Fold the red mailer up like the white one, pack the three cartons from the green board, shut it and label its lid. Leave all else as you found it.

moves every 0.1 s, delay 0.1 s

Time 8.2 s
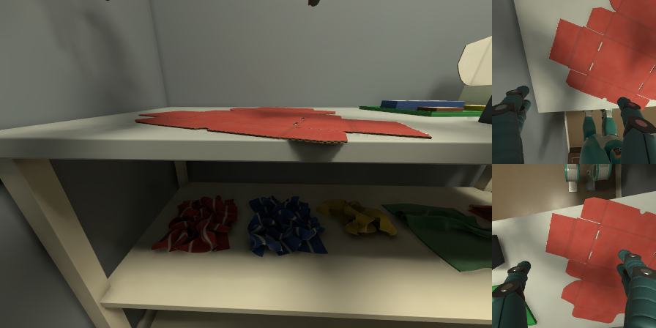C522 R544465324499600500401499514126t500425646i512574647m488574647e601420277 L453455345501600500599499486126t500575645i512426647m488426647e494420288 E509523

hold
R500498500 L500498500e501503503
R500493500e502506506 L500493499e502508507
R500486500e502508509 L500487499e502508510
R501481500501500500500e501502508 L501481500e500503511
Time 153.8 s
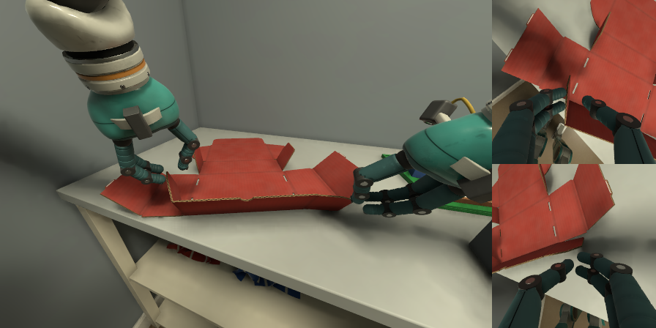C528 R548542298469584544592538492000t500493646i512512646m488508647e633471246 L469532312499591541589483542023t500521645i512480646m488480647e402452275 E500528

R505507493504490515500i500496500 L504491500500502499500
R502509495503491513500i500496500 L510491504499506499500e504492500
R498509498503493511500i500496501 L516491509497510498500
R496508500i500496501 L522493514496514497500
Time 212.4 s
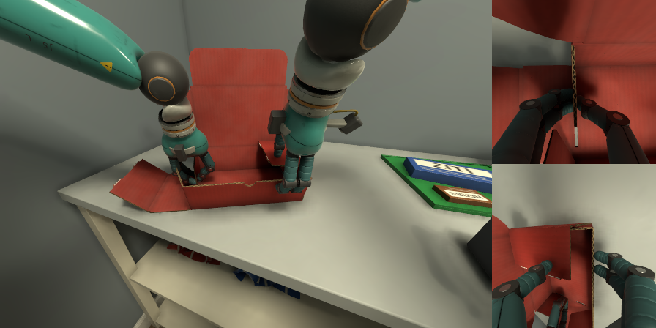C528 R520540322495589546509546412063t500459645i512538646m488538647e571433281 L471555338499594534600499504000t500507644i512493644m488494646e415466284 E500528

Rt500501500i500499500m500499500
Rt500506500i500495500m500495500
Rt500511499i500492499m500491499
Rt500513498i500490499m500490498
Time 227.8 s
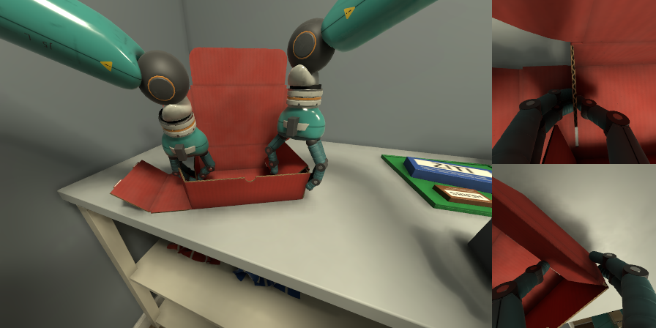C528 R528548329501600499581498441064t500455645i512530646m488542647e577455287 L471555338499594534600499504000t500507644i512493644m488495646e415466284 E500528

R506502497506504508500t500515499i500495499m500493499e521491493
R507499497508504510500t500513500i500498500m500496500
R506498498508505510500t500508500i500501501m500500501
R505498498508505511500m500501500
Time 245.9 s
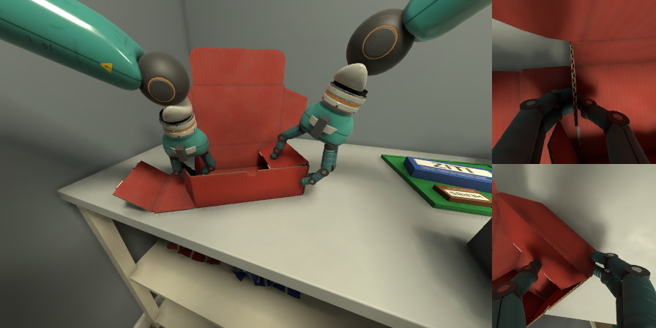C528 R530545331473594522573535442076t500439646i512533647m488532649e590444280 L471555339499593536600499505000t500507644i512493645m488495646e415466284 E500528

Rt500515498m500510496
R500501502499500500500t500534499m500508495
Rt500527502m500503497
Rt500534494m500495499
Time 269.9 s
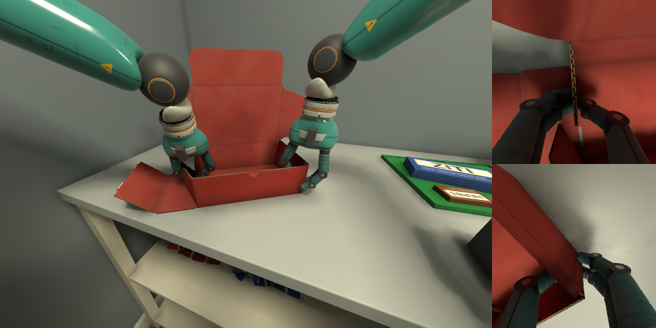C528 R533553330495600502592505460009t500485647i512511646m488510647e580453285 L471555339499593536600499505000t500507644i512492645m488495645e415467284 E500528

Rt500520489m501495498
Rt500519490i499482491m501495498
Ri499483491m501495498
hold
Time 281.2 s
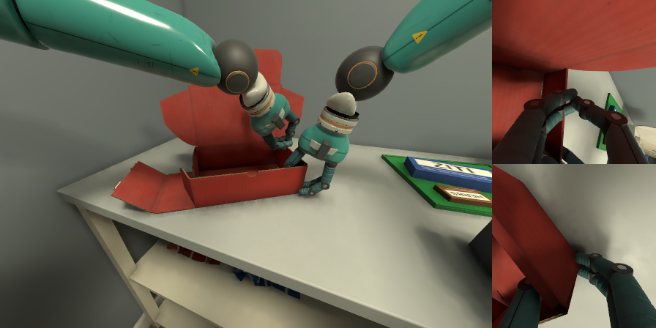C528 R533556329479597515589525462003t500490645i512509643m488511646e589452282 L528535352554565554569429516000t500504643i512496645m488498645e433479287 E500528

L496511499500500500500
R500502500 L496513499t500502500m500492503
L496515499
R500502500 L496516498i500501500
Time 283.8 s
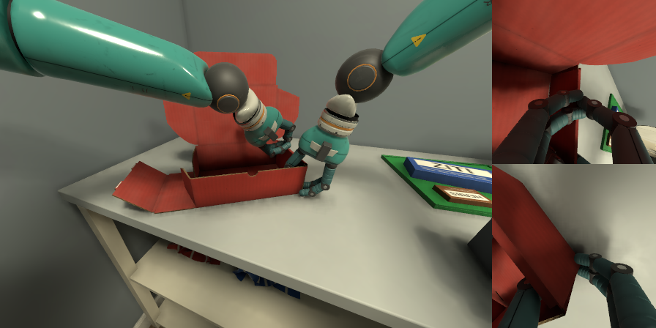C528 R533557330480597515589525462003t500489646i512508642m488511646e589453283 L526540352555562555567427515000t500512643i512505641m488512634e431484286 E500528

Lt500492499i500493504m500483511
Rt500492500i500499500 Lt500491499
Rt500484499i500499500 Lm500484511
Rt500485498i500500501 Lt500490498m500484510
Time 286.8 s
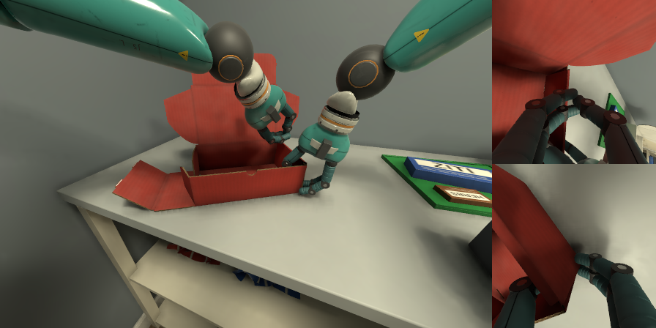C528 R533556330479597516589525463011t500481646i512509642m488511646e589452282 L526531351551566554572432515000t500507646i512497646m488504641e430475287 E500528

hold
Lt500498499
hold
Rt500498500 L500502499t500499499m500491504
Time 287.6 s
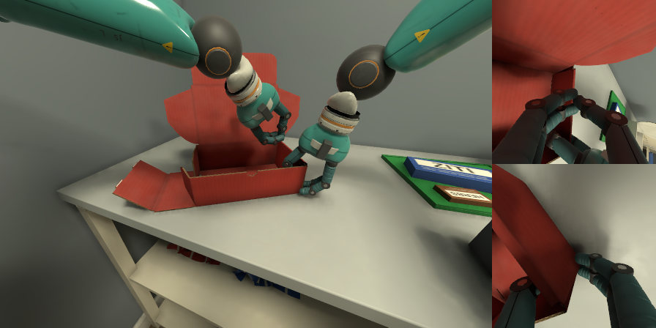C528 R533556329479597516589525463012t500482646i512510642m488512646e589452282 L519530347552569549573434516000t500507645i512497646m488497644e424471286 E500528

Rt500496500i500504500m500505500 L477496488494505502500
R502499499t500493499i500511502m500510500 L477496488494505502500m500500501
R502497499i500514504 L474496487495504502500e478487493
R501495499t500495499i500514504m500507501 L471498486495504502500t500496498i500502499m500504499e476489491
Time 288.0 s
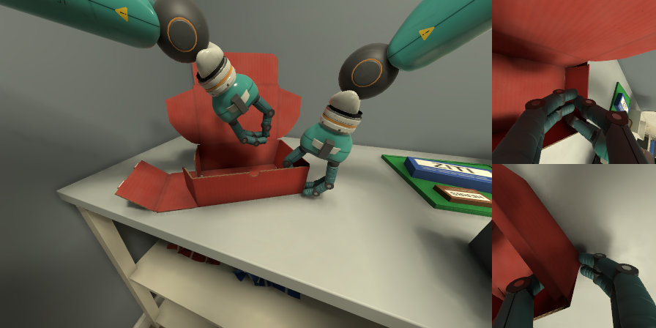C528 R534555329479597516589525463028t500475645i512519644m488520646e590451281 L509528341553575540576437515000t500507645i512497646m488494646e414466283 E500528

R500489499i500507503 L464499484495504502500t500484491i500512494m500514494e469492486
R500481500t500498500i500501501 L456501482496503501500i500511494m500513494e463494481
R500478500t500504499i500497499m500497499 L452502481497502501500t500492496i500506497m500506497
R500477500t500509498i500493498m500494498 L452504481497502501500t500501500i500499500m500499500
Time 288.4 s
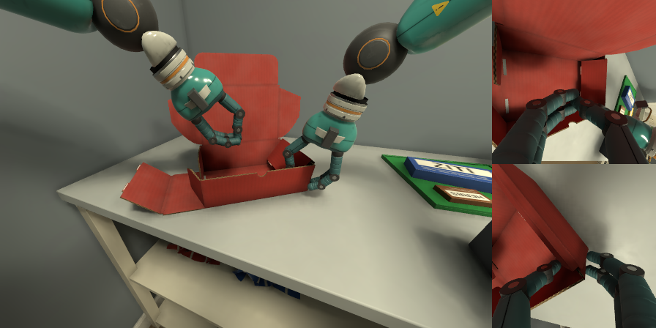C528 R534548329479597516589525462036t500472645i512526647m488523647e592447280 L491528334553578534578440515000t500504643i512499645m488498644e399463275 E500528

R500477500t500511498i500492498m500493498 L452503482497502501500t500502501i500498501m500498501
R500477500t500507499i500494499 L452502482496502501500
R500477500m500497500 L451502481496502501500
R500477500t500501500 L453502481497502501500
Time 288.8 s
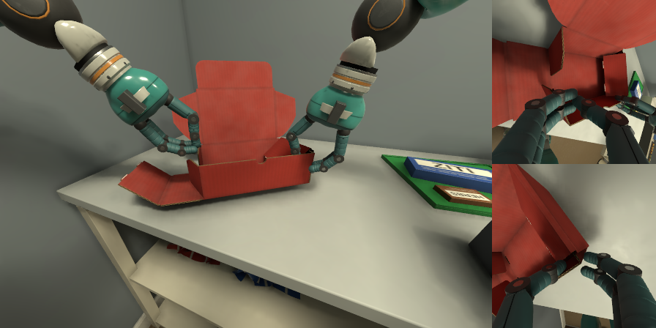C528 R534537329479597516589525463022t500480644i512522646m488517645e594441277 L470529325553580528580442516000t500506644i512497646m488496645e384462262 E500528

R500485499t500501500i500497500 L468502488498501501500
R500494500i500498500m500500501 L488501496
Rt500500501m500501501 L499501500
Lm500501500
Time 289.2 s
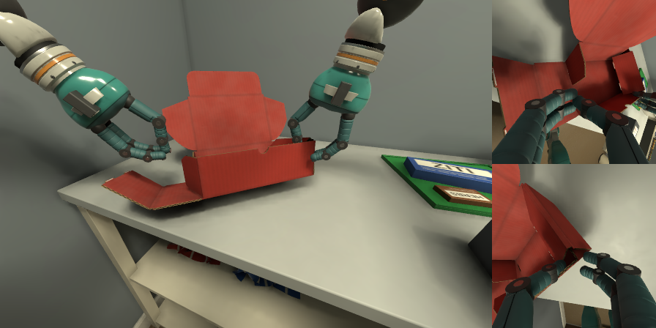C528 R534533329479597515589525462022t500480644i512521646m488516646e595440276 L461530322553581527580442516000t500506644i512497646m488496645e379461257 E500528

Ri500499500
R498506499 Lt500499500i500501500
R498513499 Lm500501500
R498518500
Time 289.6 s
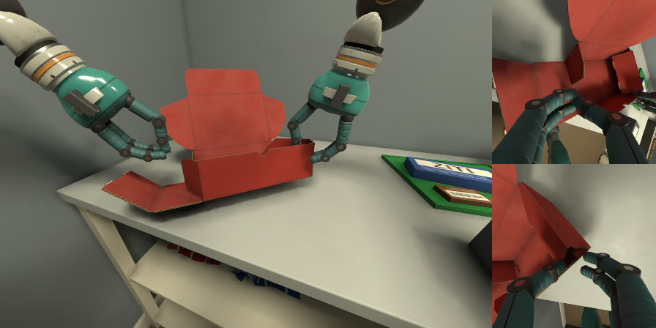C528 R534535329479597515589525463022t500480645i512521646m488517646e594440276 L461529322552581527580443516000t500506645i512497646m488497646e379461257 E500528

R497518500t500497501i500501501m500505501
R497518499t500495501i500503501m500507501
R497517499t500496500e493506505
R499514500i500502500m500504500
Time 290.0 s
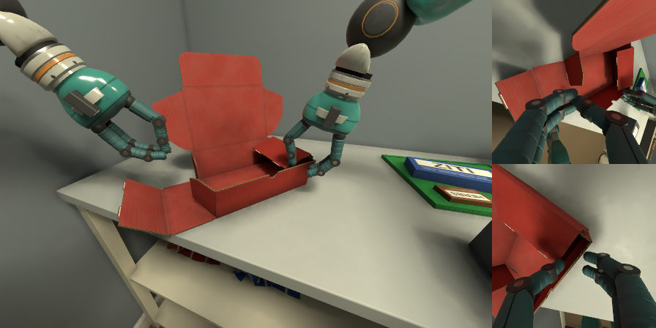C528 R532543328479597515589525463029t500476646i512523647m488522647e592445279 L461529322552581527580443516000t500506645i512497646m488497646e379461257 E500528

R499511500
R500511499t500499500
R500510499
R500507500
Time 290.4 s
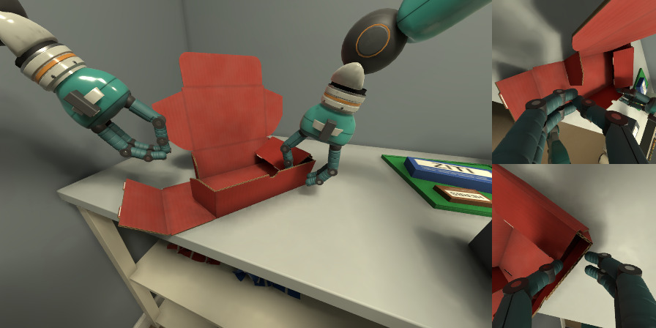C528 R532547328479596516589526463032t500474645i512524647m488524647e591447280 L461529322552581527580443516000t500506645i512497646m488497646e379461257 E500528

R501505500
hold
hold
L507501501499497507500i500499500
Rt500501501 L514502502498493514500t500506501i500493501m500494501e521484522
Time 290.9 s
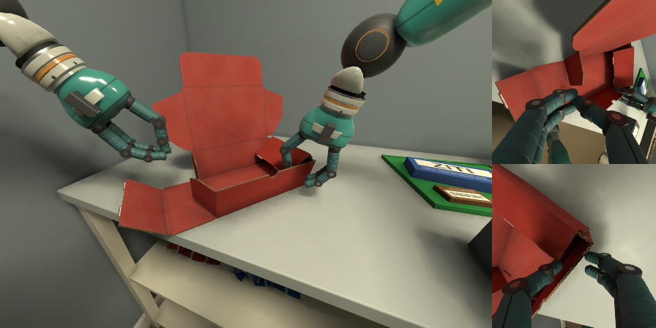C528 R532548328478596516589526463033t500474645i512524647m488524647e591447280 L461530322551582527581444517000t500506645i512497646m488497646e381460259 E500528

L518501503498491516500t500514501i500486501m500486501
Rt500502501 L517501503498491517500t500518501i500483500m500483500
Rt500502500 L516501504499491517500t500513500i500487500m500487500
L516502504499491517500i500492500
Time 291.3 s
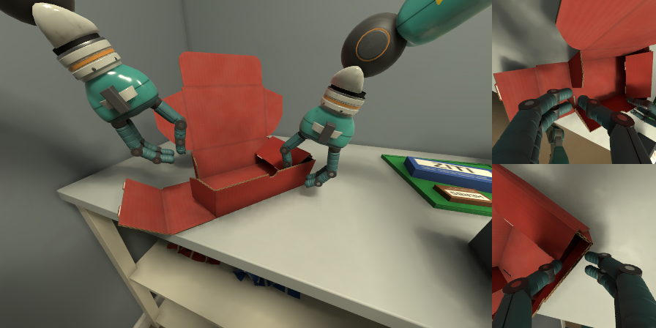C528 R532548328478596516589526463033t500474646i512524647m488524647e591447280 L467531323530591529588462527013t500517646i512487647m488487646e390455268 E500528

Rt500502500 L517502503498491517500t500502500
Rt500502500 L517502503498491517500
L517502503498491516500t500499500m500499500
L516504504499491515500
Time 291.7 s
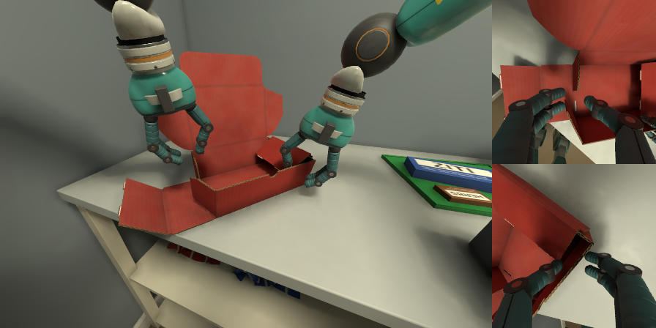C528 R532548328478596516589526463032t500474646i512524647m488524647e591447280 L474532325499596529590488542027t500524646i512479647m488480646e413452281 E500528

Rt500503499 L509513505499494510500
L501522506500498505500
L496527508500500501500e506513503
L495528508
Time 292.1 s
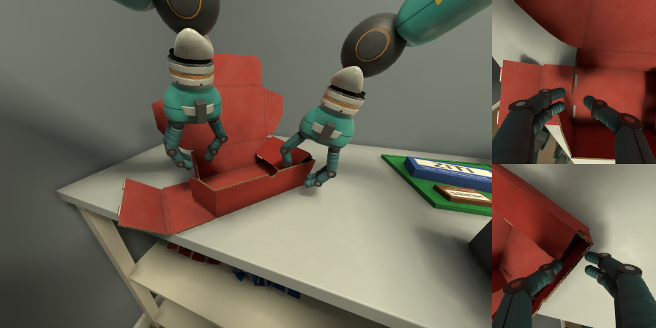C528 R531548328478596516589526463032t500474646i512524647m488524647e590447280 L477538327485595527587500548027t500523646i512479647m488479646e422456285 E500528

L496528508
Rt500503500 L496527507
L498516505
L499505502
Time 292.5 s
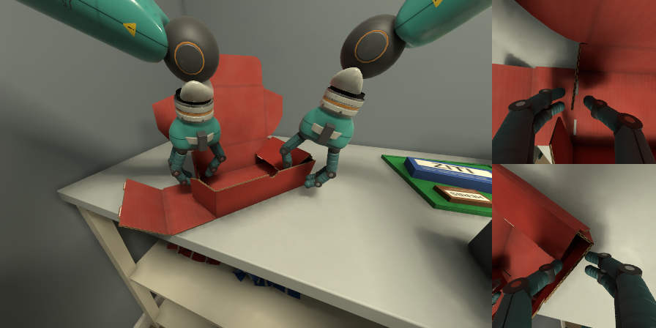C528 R532548328478596516589526463032t500475646i512524647m488524647e590447280 L475550330485595527587500548027t500523646i512479647m488479646e423463286 E500528

hold
Rt500503499
Lt500496500i500504500m500504500
Lt500495500i500505500
Rt500504499 Lt500495500m500504500
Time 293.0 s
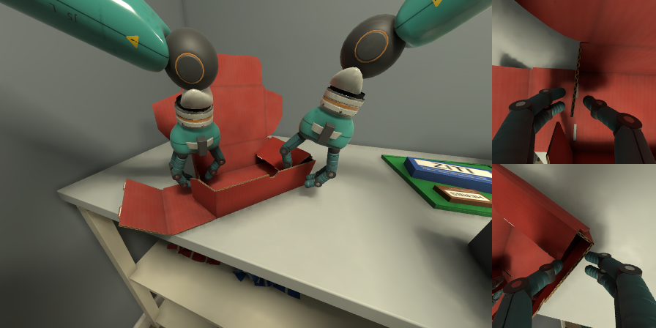C528 R532548328478596516589526463032t500475645i512524647m488524647e590447280 L475550330485595527588500548022t500520646i512481647m488481646e423463285 E500528

Lt500495500i500505500m500504500
Lt500495500i500505500m500504500
Lt500495500i500505500m500504500
Lt500495500i500505500m500504500
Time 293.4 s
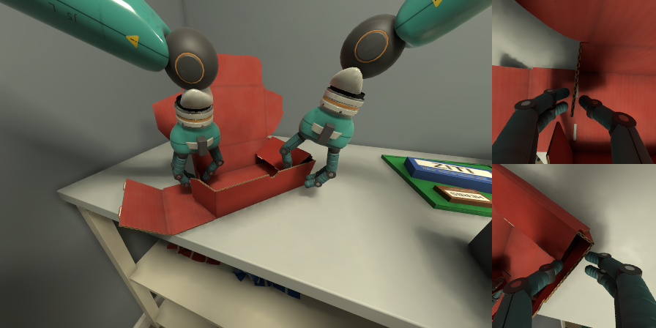C528 R531548328478596516589526463032t500475645i512524647m488524647e590447280 L475550330485595527588500548011t500514646i512487647m488485646e423463285 E500528

Lt500495500i500505500m500504500
L500500501500499500500t500495500i500505500m500504500
Lt500495500i500505500m500504500
Lt500495500i500505500m500505500
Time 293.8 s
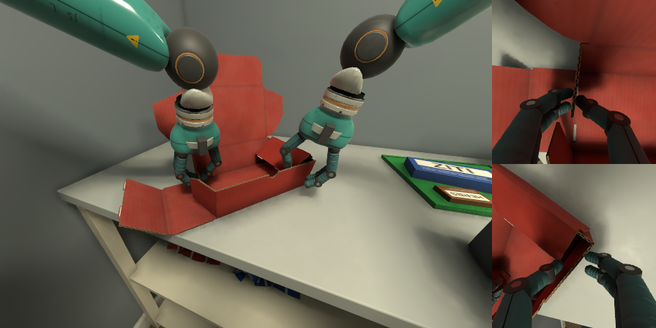C528 R531548328478596516589526463032t500475645i512524647m488524647e590447280 L475550330485595527587500549001t500509646i512492647m488490647e423463285 E500528

Lt500499500i500501500m500505500
Lt500493497i500506497m500504498
L500501500t500481489i500516492m500513493
Rt500504500 Lt500470480i500524487m500521488
Lt500468477i500526485m500524486
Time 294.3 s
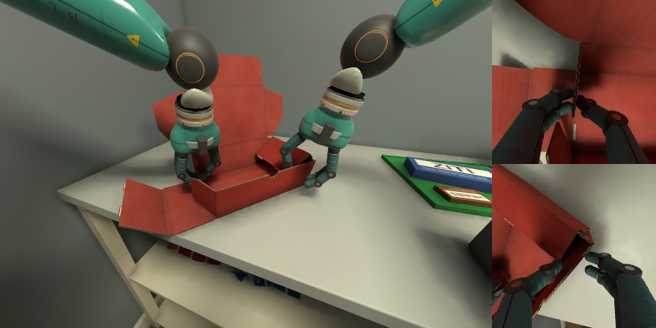C528 R531548328478596516589526463032t500475645i512524647m488524647e590447280 L475550330485595527587500549000t500507645i512493647m488492646e423463285 E500528

Lt500469479
L501502499
L501504499
L501506498
Rt500503499 L501507497
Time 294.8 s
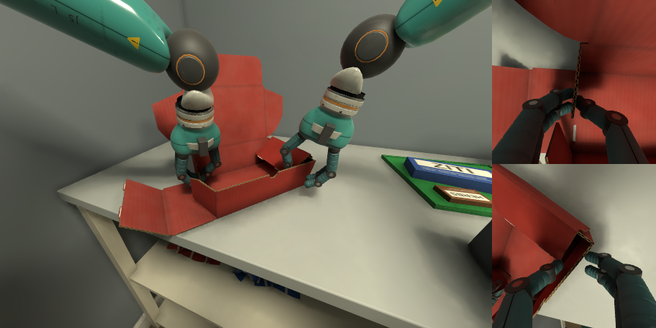C528 R532548329479596516589526463031t500475646i512524647m488524647e590447280 L475551330485595527587500549000t500506645i512494646m488492646e423463286 E500528

L501510496
L501512496
Rt500503499 L501513497
L500509500
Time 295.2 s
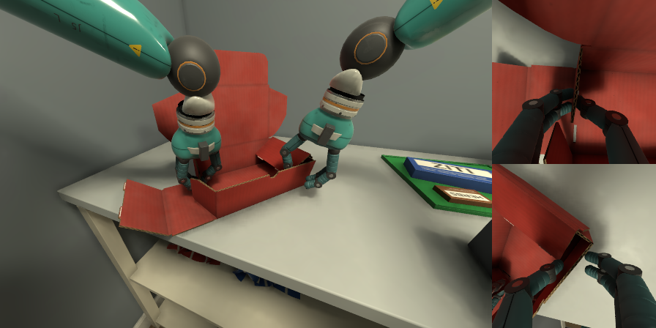C528 R532548328479596516589526463031t500476646i512524647m488524647e590447281 L476553329485595527587500549000t500506645i512494646m488492646e424465286 E500528

hold
hold
R501501502t500502499
R503499504
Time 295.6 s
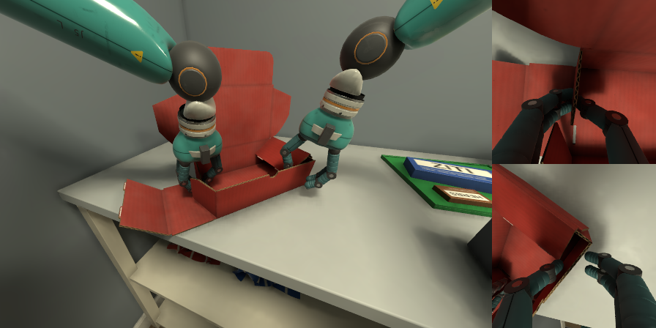C528 R532548328479596516589526463031t500475646i512524647m488524647e590447281 L476554329485595528587499549000t500506644i512494645m488492646e424465286 E500528

R505497507 L499507501
R507496510
R506496510 L499507500
R504497506
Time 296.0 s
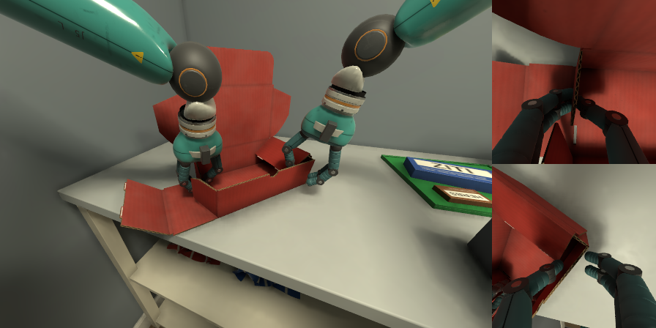C528 R534547331479597515589525463031t500475645i512524647m488524647e592448280 L476554330485595528587499549000t500506644i512494645m488492646e424465286 E500528

hold
hold
R500501502t500502500 Li500525487m500525486
Rt500497500i500504500m500504500 L499507500
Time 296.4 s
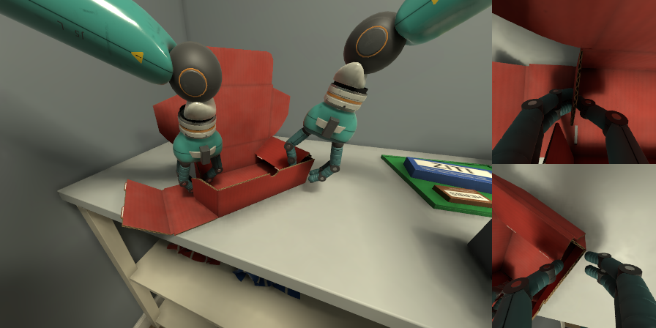C528 R534546332479597515589525463031t500476645i512524647m488524647e592448280 L476554330485595528587499549000t500506644i512494645m488492646e424465286 E500528

R502501502499499501500t500487500i500513500m500513500
R503500502498498501500t500480500i500516500m500516500
R503500502498498502500t500480500
R503499503498498502500t500488500
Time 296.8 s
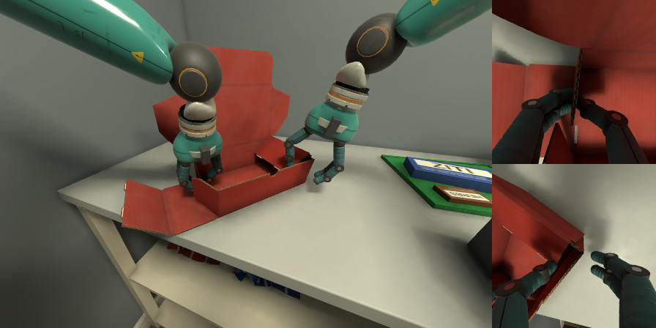C528 R535546332477596513590526464061t500459645i512537647m488537647e594450280 L476554330485595528587499549000t500506644i512494645m488492646e424465286 E500528

R504500503498498502500t500498500
R503499503498498502500t500503500
R503500503499497501500t500504500
R502500504500496500500t500504500
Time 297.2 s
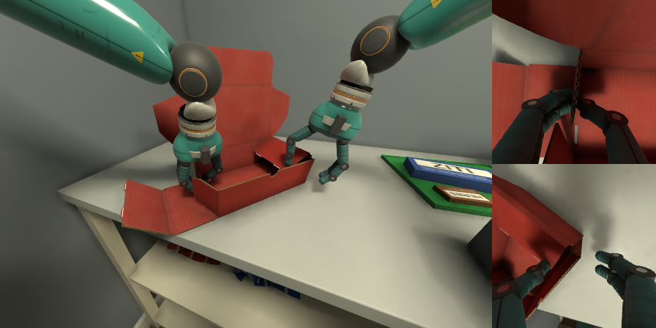C528 R537546333474596510590528467066t500457645i512540647m488540647e596452279 L476554330485595528587499549000t500506644i512494645m488492646e424465286 E500528

R502501504500496500500
R502501504500496500500t500503500
R501500505500496500500
R500500507500496500500 Lt500471480i500524488m500526485
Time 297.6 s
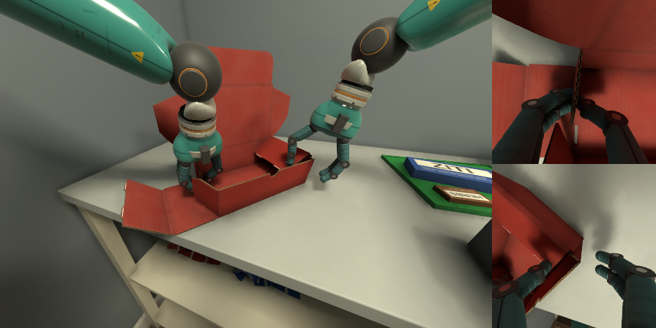C528 R537546334473596508592528473064t500459645i512540647m488540647e596454280 L476554330485595528587499549000t500506644i512494645m488492646e424465286 E500528

R498501510500496499500
R496502511500496499500
R494502510500497500500
R493502507
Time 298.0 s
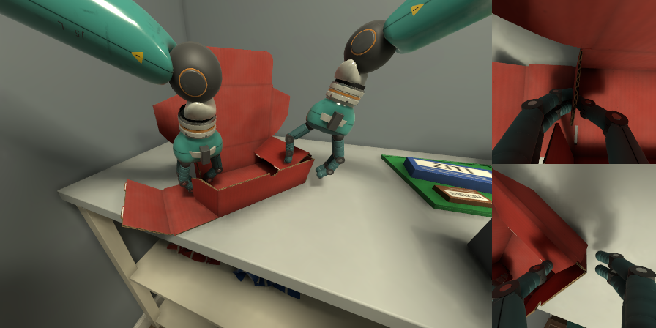C528 R536546338473596507594528478063t500460645i512540647m488540647e593457281 L476554330485595528587499549000t500506644i512494645m488492646e424465286 E500528

R493501504
R492501503499499500500
R492501504t500500501
R494502505500498500500t500499501
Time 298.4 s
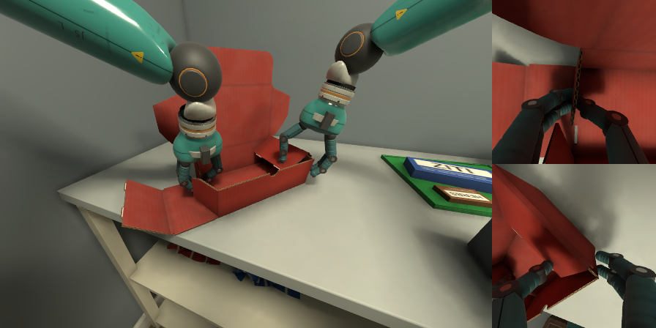C528 R533546339473596506594528479063t500460645i512541647m488540647e590458283 L476554330485595528587499549000t500506644i512493645m488492646e424465286 E500528

R495501506t500499500i500499500
R494501506500498500500i500497500
hold
Ri500493500
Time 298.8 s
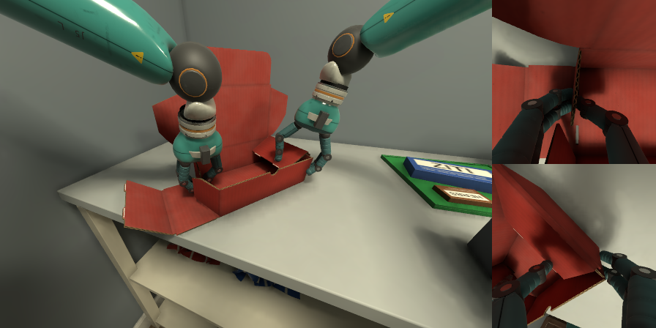C528 R531546341473596505594527482066t500459646i512545647m488540647e588459284 L476554330485595528587499549000t500506644i512493645m488492646e424465286 E500528

Rt500501500i500497500m500499500
Rt500505500i500495500m500496500
R498501501500500501500t500509499i500493500m500493499 Lm500526484
R501499501501500506500t500510499i500491500m500492499
R504497501502500511500t500505499i500493500m500496499
